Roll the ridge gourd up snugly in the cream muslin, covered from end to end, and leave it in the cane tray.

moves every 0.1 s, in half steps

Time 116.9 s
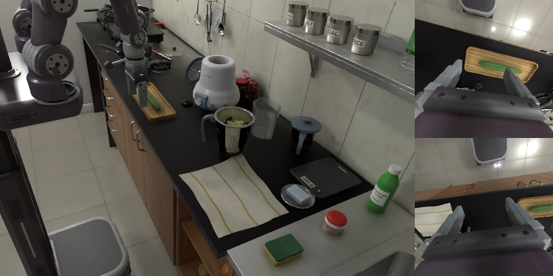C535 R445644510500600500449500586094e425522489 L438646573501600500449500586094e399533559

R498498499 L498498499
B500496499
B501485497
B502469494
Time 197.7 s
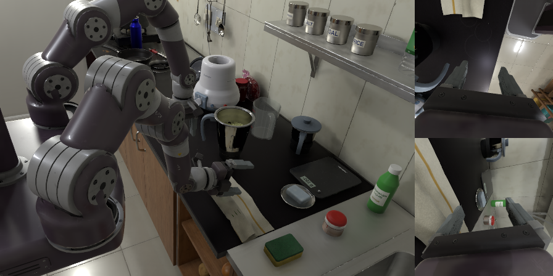C535 R541674444585531543528405514094e481592397 L488664486500600500411500455070e463545467

R495516496
hold
hold
R497498497
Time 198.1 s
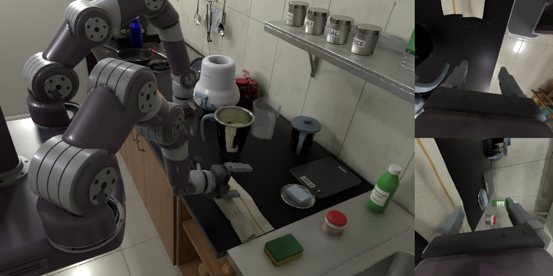C535 R540677444585531543528405514094e480594397 L488665486500600500411500455070e463545467

hold
hold
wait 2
R502498496
hold
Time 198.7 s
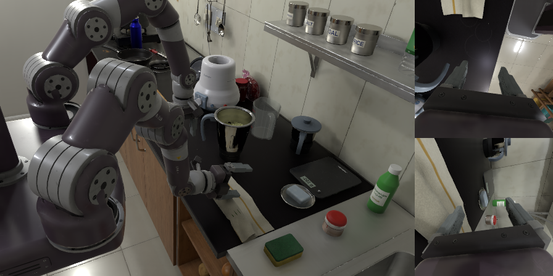C535 R540677444585531543528405514094e480594397 L488665486500600500411500455070e463545467

hold
hold
R486492491
R475488486
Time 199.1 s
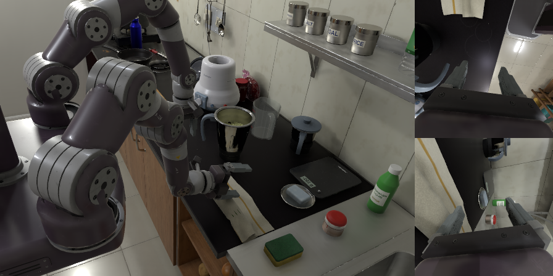C535 R539677443585531543528405514094e480594397 L488665486500600500411500455070e463545467

R472490485
R475494486
R485502491
R492510494
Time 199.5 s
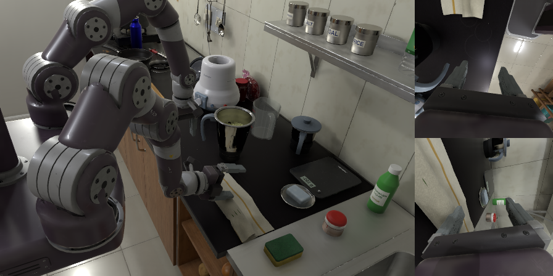C535 R534676441585531543528405514094e477592396 L488664486500600500411500455070e463545467

hold
hold
hold
R524506509
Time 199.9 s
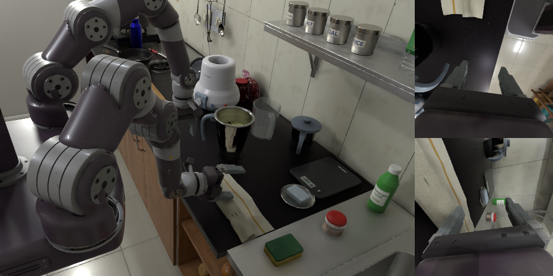C535 R534677441585531543527405514092e477593397 L488664486500600500411500455070e463545467

R550508521
R561510526
R562514524
R560512523
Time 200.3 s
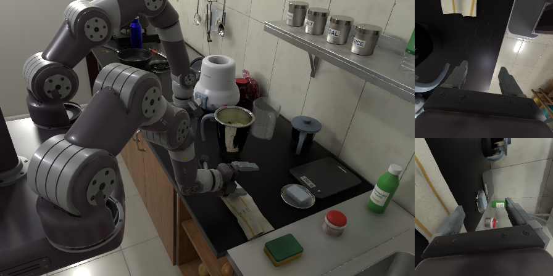C535 R547678448585531542527405514092e483597397 L488665486500600500411500455070e463545467

R558512523
R557512524
R555512523
R533508513
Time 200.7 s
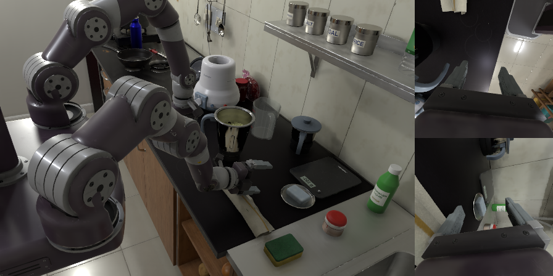C535 R559681453585531542528405514093e489603397 L488665486500600500411500455070e463545467

R513504501
R500500496
hold
hold
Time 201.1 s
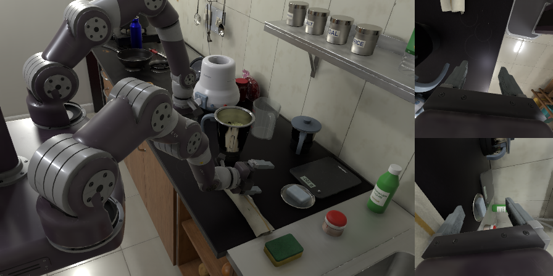C535 R559681453585532542528405514093e490604397 L488664486500600500411500455070e463545467

R504490500
R508482502
R504476500
R494476493
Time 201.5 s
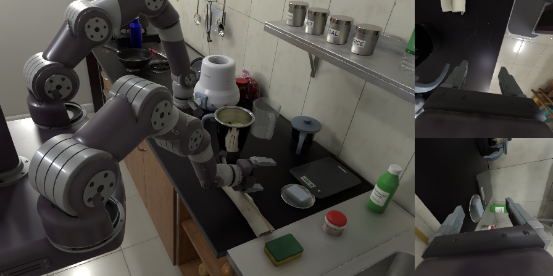C535 R560678454585531543528405514094e491602397 L488665486500600500411500455070e463545467

R476478485
R463480480
R457484478
R459490479
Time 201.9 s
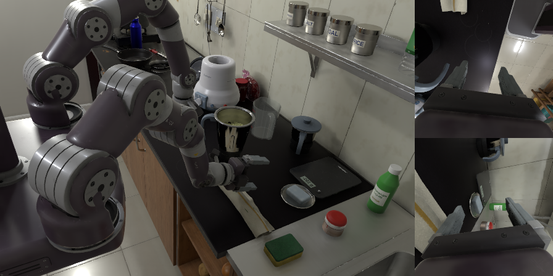C535 R553674450585531543528405514094e488595397 L488664486500600500411500455070e463545467

R473502483
R483512490
R492516494
R494514495
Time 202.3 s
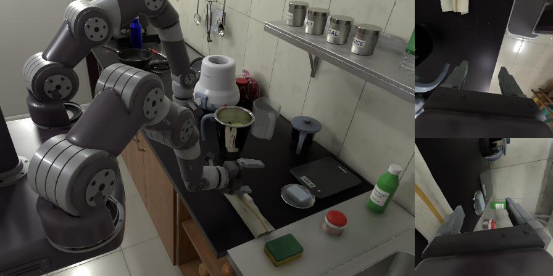C535 R550676448585531543528405514094e486596397 L488664486500600500411500455070e463545467

R497506497
hold
hold
R492492494
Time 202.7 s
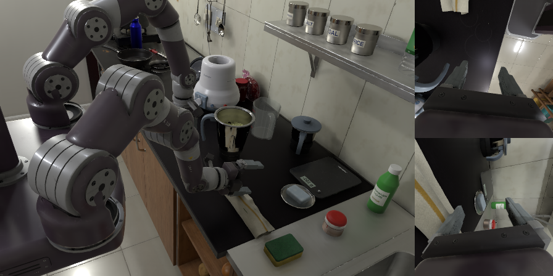C535 R549677448585531543528405514094e486597397 L488664486500600500411500455070e463545467

R485486491
R486494491
R492508494
R497508497
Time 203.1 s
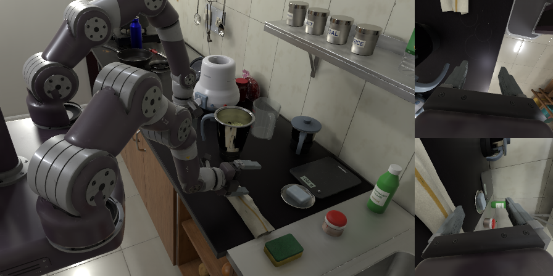C535 R547677447585531543528405514093e484596397 L488664486500600500411500455070e463545467

R497502497
hold
hold
R521508507
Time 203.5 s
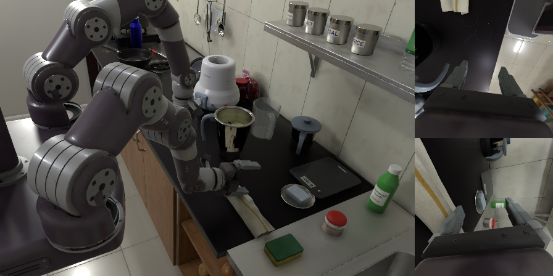C535 R547677447585531543527405514093e484596397 L488664486500600500411500455070e463545467

R544512520 L500496496
R556516526
R557516524
R555514523
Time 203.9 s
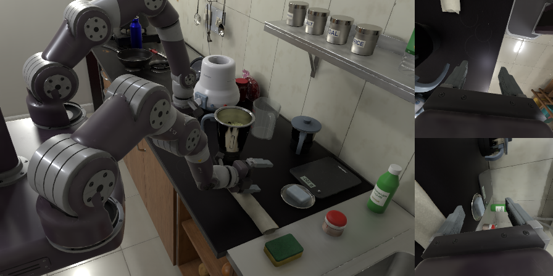C535 R559679454585531542528405514092e490602397 L488664486500600500411500455070e463545466

R551510519
R532488508
R508462497 L501498494
R500444480 L514500480
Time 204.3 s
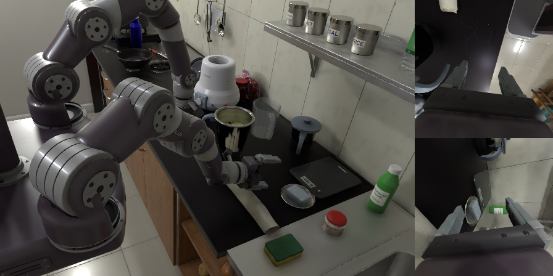C535 R565675455585531543528405514094e493602397 L489664485500600500411500455070e463544466

R499446460 L529504461
R499458431 L550506439
R499470407 L562510428
R500478396 L568512424
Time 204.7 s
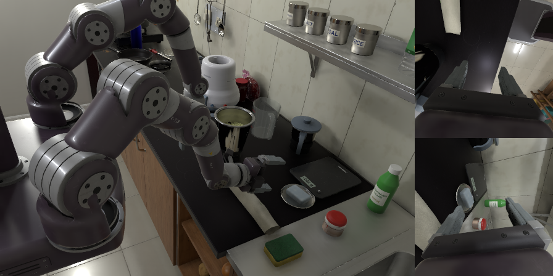C535 R564668443585531543528405514094e494589391 L498666475500600500411500455070e470547459

R498478395e508464444 L572514425e525514470
R498476395 L578514432
R498476395 L581516440501500498500
R498478395 L585520449
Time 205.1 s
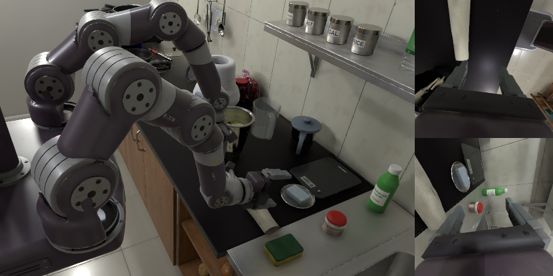C535 R563663419585531543528405514094e496581379 L516670459500600501411500455070e479553449

R498478395 L591522456500500496500
R498478395 L594522460
R497478397 L591522465503500495500
R495476396 L575518471
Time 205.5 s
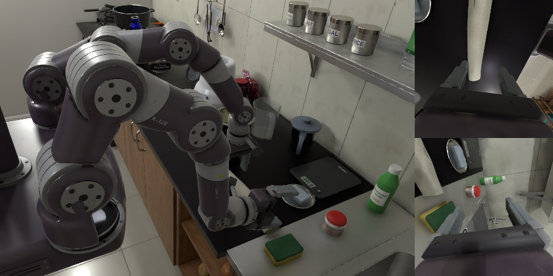C535 R563659400585531543528405514094e498574366 L533674452501600501411501455070e486566442

R496476399 L557514478
R496480414 L530506488
R497484435
R498490466e533488482 Le498502499
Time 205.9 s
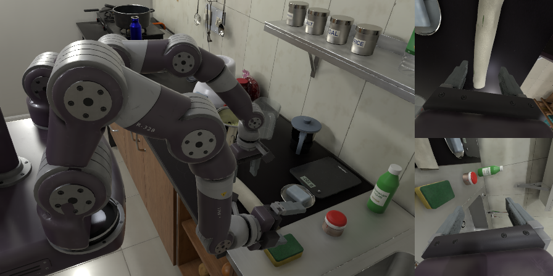C535 R562655382585531543528405514094e499569354 L541676449502600502411502455070e489572439

R499496488 L498498504499500497500
L501498503
hold
R496496500
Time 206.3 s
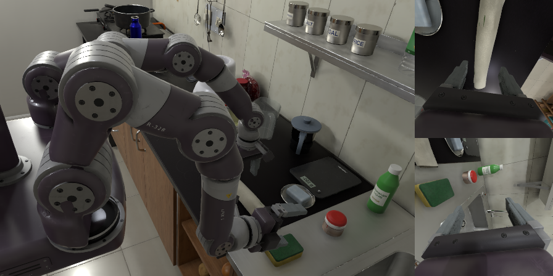C535 R563655381585531543528405514094e503568353 L541676449503600502411503455070e488572440

hold
L495498502
hold
L497500503
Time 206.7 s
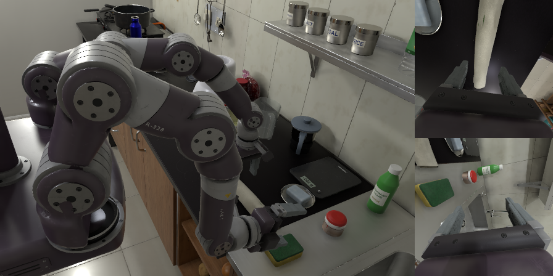C535 R562655381585531543528405514094e503568353 L541676449503600502411503455070e488572440

hold
hold
hold
L505514489
L515532478501498498500
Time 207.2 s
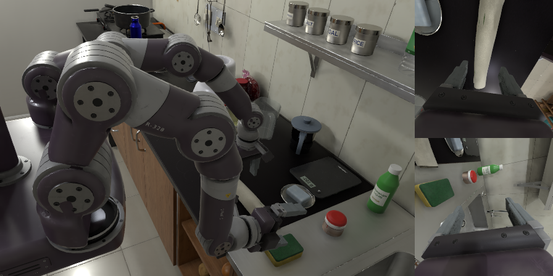C535 R562655381585531543528405514094e503568353 L541677448503600502411503455070e489574439

L519546474
L517552477501496498500
L509554486
L503550495
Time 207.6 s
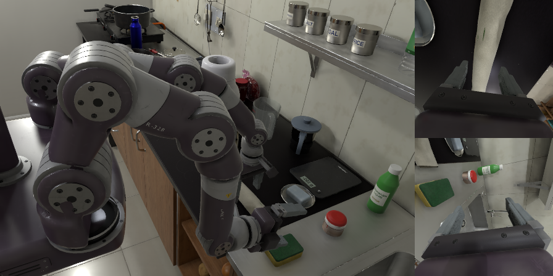C535 R563655381585531543528405514094e503568353 L545687444503600502412503453070e490586436

L502546501
L501540503
L499526502
hold
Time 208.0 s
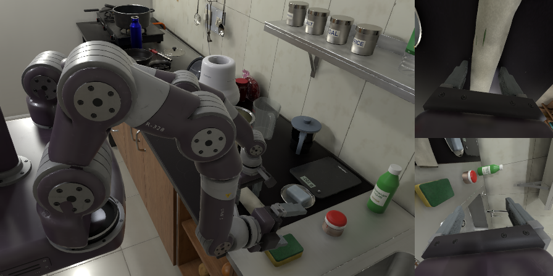C535 R562655381585531543528405514094e503568353 L545697444503600502412503453070e490595436

L498498499
L496498500501500498494
hold
L497498501500500500494
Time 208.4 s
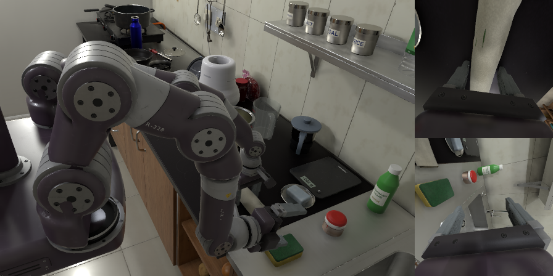C535 R562655381585531543528405514094e503568353 L545697444504600502412504453064e490595436

hold
L498498499500500500494
hold
L497496501500500500494
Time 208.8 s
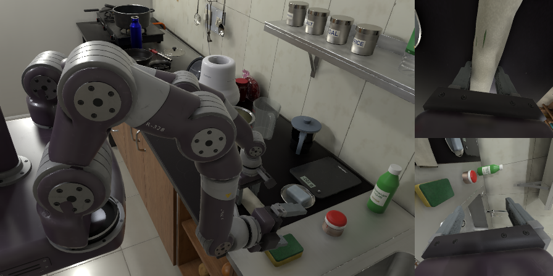C535 R563655381585531543528405514094e503568353 L545697444503600502412504453053e490595436

hold
L497498501498500499494
hold
L497498501500500500494
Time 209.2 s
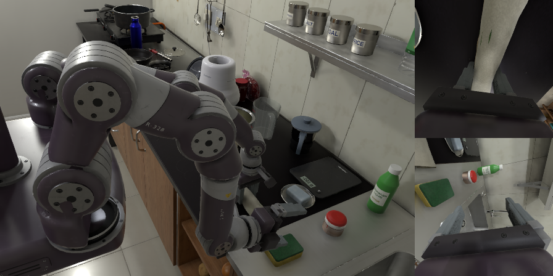C535 R562655381585531543528405514094e503568353 L545697444503600502412504453042e490595436

hold
L498494499501500498494
L498474499
L494450499
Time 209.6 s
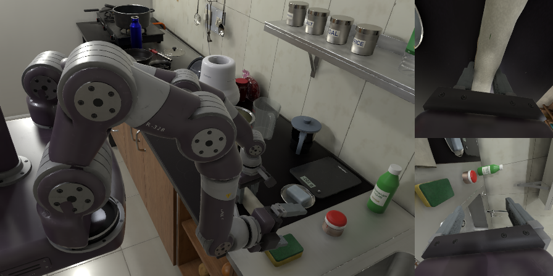C535 R563655381585531543528405514094e503568353 L546695444504600502412505453042e490593436

L477434498499502502500
L454430494
L425444490498502504500
L405462487498504504500
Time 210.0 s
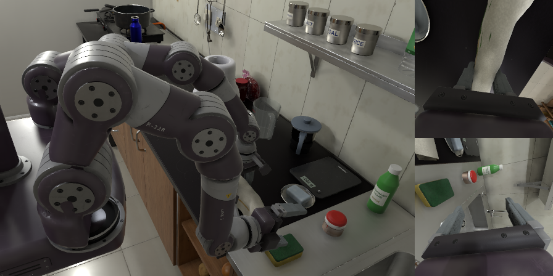C535 R563655381585531543528405514094e503568353 L537683443504600502411504454042e488574436

L394476491497504505500
L393478497497504505500
L395480513497504505500
L400482531
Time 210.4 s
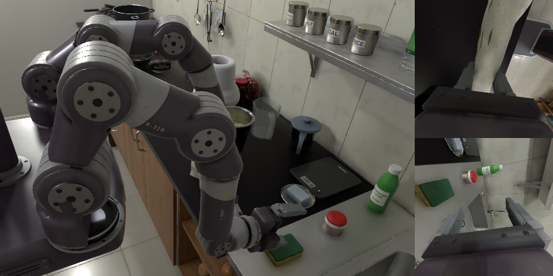C535 R563655381585531543528405514094e503568353 L516678443502600501410502457042e483559438

L409486553
L421490569
L433494582
L441498589
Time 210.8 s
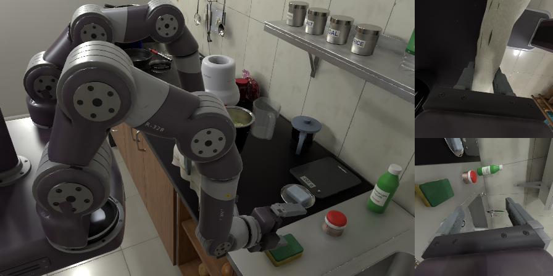C535 R562655381585531543528405514094e503568353 L500677456501600500410501457042e476554448

L446498592501500503500
L446498592
L449498591
L450498589
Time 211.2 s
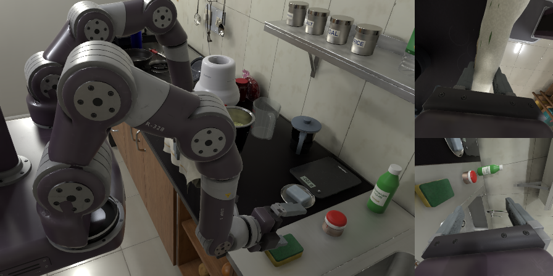C535 R562655381585531543528405514094e503568353 L490677475500600500410500457042e469554463

L457498575
L466498559
L482498534
hold
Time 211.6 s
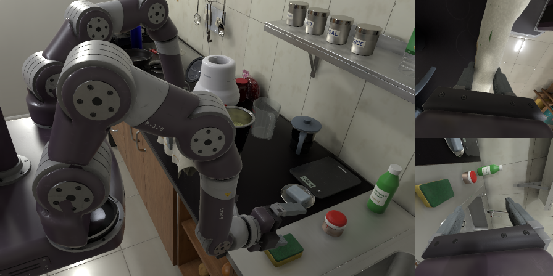C535 R562655382585531543528405514094e503568353 L483677488500600500410500457042e464554471

hold
hold
hold
hold
